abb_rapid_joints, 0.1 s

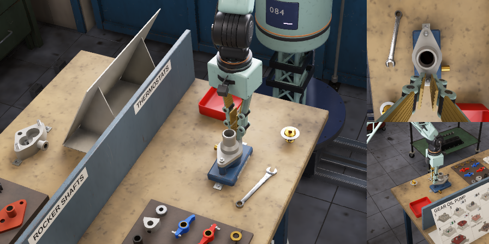R joints -8 45 100 0 35 -162, 821 113 96, 0 0 -100, -17 -98 0, 12. Torso joints 165. Camera 1946 618 1296, -63 -38 -68, -44 89 -9
MoveAbsJ [-8.1,45.5,99.9,0.0,34.6,-161.8], vmax, fine, tool0;
g_MoveTo 12.1;
Set_torso [164.5];

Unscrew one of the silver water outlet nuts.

MoveAbsJ [-8.1,45.4,99.8,0.0,34.7,-166.0], vmax, fine, tool0;
g_MoveTo 27.1;
